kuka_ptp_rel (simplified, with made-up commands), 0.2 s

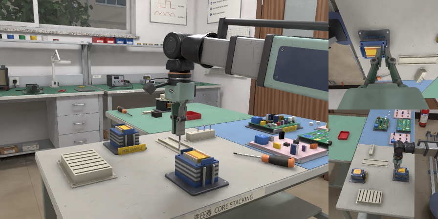R joints -9 97 61 61 0 -97 -81, 621 88 147, 0 0 -100, 100 0 0, 8. Torso joints 611. Base. Camera 25 510 343, 83 -52 -19, -53 -85 2

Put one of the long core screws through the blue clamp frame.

PTP_REL {A1 -0.05, A2 -0.09, A3 -0.2, A4 -0.2, A5 0.00, A6 0.10, A7 0.05}
GRIP(0.4)
